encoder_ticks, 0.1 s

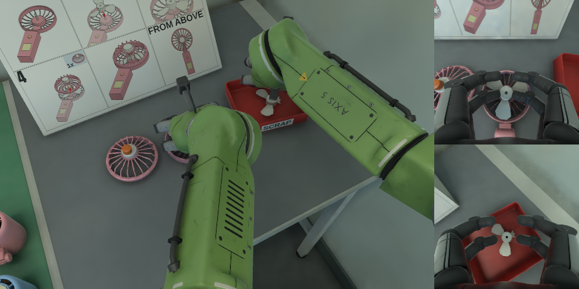R joints 6 -19 36 71 131 75 -58, 500 -349 60, 36 -46 -81, -79 -62 0, 31, tips 18 -24 131, 18 23 131, -18 24 131, -18 -23 130. L joints -45 2 27 50 136 51 -58, 537 -138 47, 66 -17 -73, -26 -97 0, 16, tips 18 16 131, 18 -16 131, -18 -17 131, -18 17 131. Torso joints 839. Base. Camera 187 67 604, 41 -34 -85, -64 -77 -1
2115,1827,2455,2856,3535,2901,1393,31,18,-24,131,18,23,131,-18,24,131,-18,-23,130,1534,2069,2353,2619,3599,2628,1394,16,18,16,131,18,-16,131,-18,-17,131,-18,17,131,839,0,0,2048

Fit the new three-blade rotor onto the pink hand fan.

2115,1827,2455,2856,3535,2901,1393,31,18,-24,130,18,24,130,-18,24,131,-18,-23,130,1533,2083,2335,2603,3594,2609,1413,16,18,16,131,18,-16,131,-18,-6,125,-18,7,127,839,0,0,2048
